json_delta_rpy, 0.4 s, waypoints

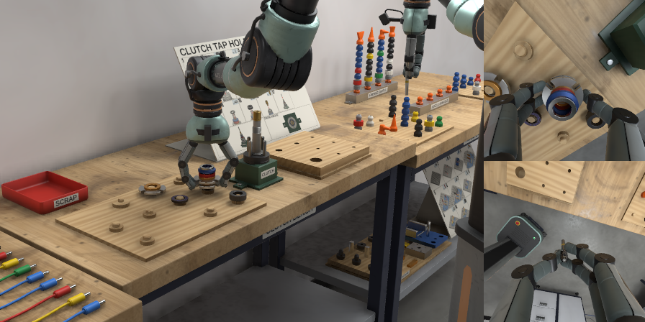R 547 -187 233, 1 -1 -100, 77 -64 1, 0, tips 0 -8 145, 12 8 147, -12 0 145. L 492 321 36, 0 0 -100, -27 -96 0, 50, tips 0 33 145, 12 -35 147, -12 -34 147. Base. Camera -861 702 567, 90 -30 -33, -32 -95 1

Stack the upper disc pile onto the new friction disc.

{"right": {"position": {"x": -0.6, "y": -0.3, "z": 0.3}, "rotation": {"roll": 0.1, "pitch": 0.0, "yaw": 0.0}, "thumb": {"thumb_x": 0.0, "thumb_y": 6.5, "thumb_z": -2.7}, "index": {"index_x": 0.0, "index_y": -9.1, "index_z": -4.1}, "middle": {"middle_x": 0.0, "middle_y": -2.0, "middle_z": -1.0}}, "left": {"position": {"x": 9.6, "y": 37.1, "z": 13.6}, "rotation": {"roll": 0.0, "pitch": 0.1, "yaw": 1.4}, "grip": 0.28, "thumb": {"thumb_x": 0.0, "thumb_y": -17.1, "thumb_z": -4.6}, "index": {"index_x": 0.0, "index_y": 15.0, "index_z": -2.9}, "middle": {"middle_x": 0.0, "middle_y": 13.8, "middle_z": -2.8}}}
